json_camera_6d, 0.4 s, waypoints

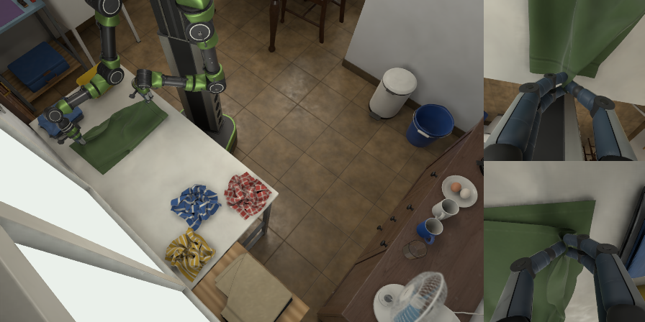R -867 -107 1769, -10 32 94, -80 -59 12, 0, tips 0 -6 141, 12 7 144, -12 8 144. L -513 -336 1781, 3 42 91, -81 -52 27, 0, tips 0 8 146, 12 -4 147, -12 -3 147. Base. Camera 1827, -3 -42 -91
{"right": {"position": [-0.867, -0.107, 1.769], "rotation": [-0.594, 0.739, -0.319, -0.798, -0.592, 0.115], "gripper": 0.000, "thumb": [0.000, -0.006, 0.141], "index": [0.012, 0.007, 0.144], "middle": [-0.012, 0.008, 0.144]}, "left": {"position": [-0.513, -0.336, 1.781], "rotation": [-0.580, 0.748, -0.322, -0.814, -0.516, 0.266], "gripper": 0.000, "thumb": [0.000, 0.008, 0.146], "index": [0.012, -0.004, 0.147], "middle": [-0.012, -0.003, 0.147]}, "base": [0.000, 0.000, 0.000]}

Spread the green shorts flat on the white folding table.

{"right": {"position": [-0.860, -0.113, 1.728], "rotation": [-0.594, 0.738, -0.320, -0.804, -0.540, 0.247], "gripper": 0.000, "thumb": [0.000, 0.009, 0.133], "index": [0.012, -0.005, 0.138], "middle": [-0.012, -0.007, 0.137]}, "left": {"position": [-0.502, -0.334, 1.771], "rotation": [-0.596, 0.736, -0.320, -0.802, -0.528, 0.279], "gripper": 0.000, "thumb": [0.000, -0.019, 0.129], "index": [0.012, 0.019, 0.135], "middle": [-0.012, 0.020, 0.135]}, "base": [0.000, 0.000, 0.000]}
